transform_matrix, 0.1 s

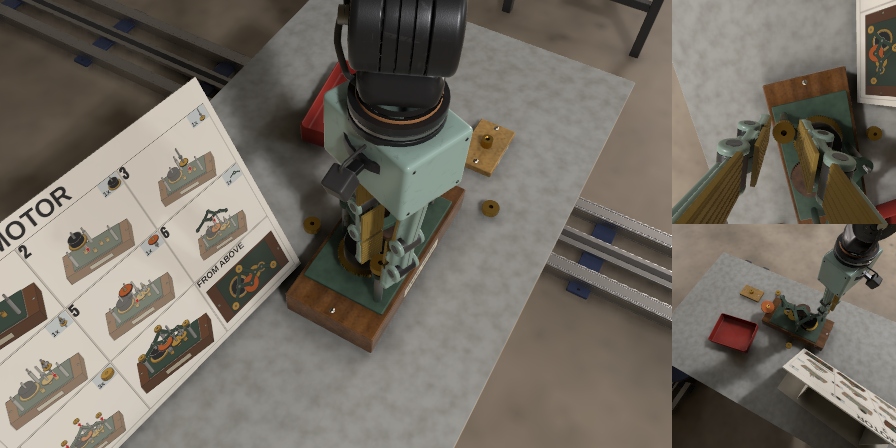R 898 393 147, 0 0 -100, -36 -93 0, 32. Camera 1309 573 834, -50 -30 -81, -51 86 0
matrix: 0.932 -0.363 0.001 0.898 -0.363 -0.932 -0.002 0.393 0.002 0.002 -1.000 0.147; gripper: 0.032

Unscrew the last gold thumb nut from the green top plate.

matrix: 0.742 -0.670 0.000 0.898 -0.670 -0.742 -0.002 0.393 0.001 0.002 -1.000 0.146
